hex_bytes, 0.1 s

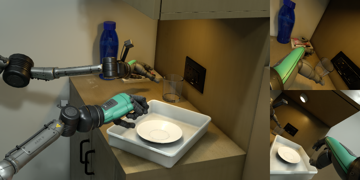R 37 526 1032, 65 64 41, 54 -77 34, 36, tips 15 21 124, 24 72 125, 7 72 125, -10 40 66, -22 39 60. L 102 556 1449, 89 43 18, 20 0 -98, 96, tips 15 12 123, 21 -106 124, 4 -106 125, -13 -107 122, -28 -104 102. Camera 1443, 2 39 92, 100 -6 0

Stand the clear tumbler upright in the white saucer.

8008008008008008009F6800800800800800800800800800800800800800800800801802808800800800000800800800800800800800800800800800800800800800
